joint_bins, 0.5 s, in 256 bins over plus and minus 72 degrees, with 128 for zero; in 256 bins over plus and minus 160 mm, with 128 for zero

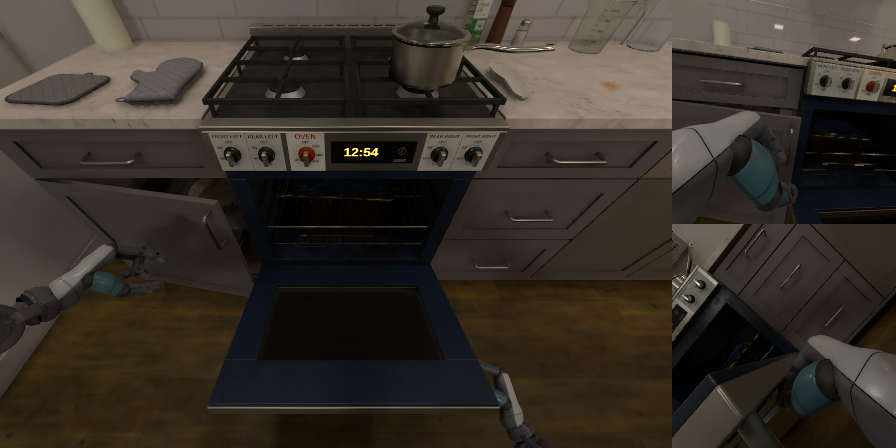R joints 32 53 -63 69 54 64 78, 448 -374 353, 50 86 -11, 86 -50 8, 0, tips 21 54 152, 24 70 155, 9 55 86. L joints -7 61 23 120 84 -20 19, 577 417 685, 30 -61 -73, -95 -19 -23, 23, tips 21 -28 153, 22 -88 155, 9 -54 93. Torso joints 269. Base. Head 0 49. Camera 261 -1 1214, 66 0 -75, 0 -100 0

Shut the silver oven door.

121 139 142 157 147 122 102 0 127 119 132 126 138 131 128 128 126 128 128 128 128 128 128 128 49 128 128 128 128 128 128 128 128 128 128 128 128 128 128 128
